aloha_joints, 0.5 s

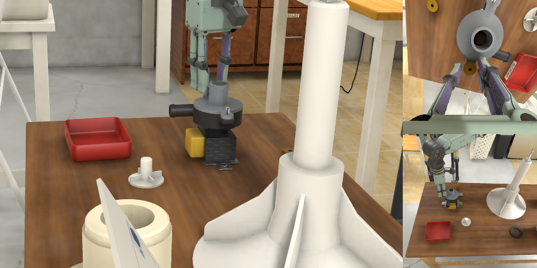R joints -50 113 86 107 67 87 -153, 687 -55 779, 0 0 -100, 100 9 0, 32. Torso joints 474. Camera 1212 951 1106, -42 -83 -35, -90 44 4
[-0.868, 1.964, 1.507, 1.872, 1.177, 1.518, -2.667, 0.27, 0.474]

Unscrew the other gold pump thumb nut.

[-0.861, 1.888, 1.454, 1.875, 1.236, 1.587, -2.145, 0.27, 0.474]
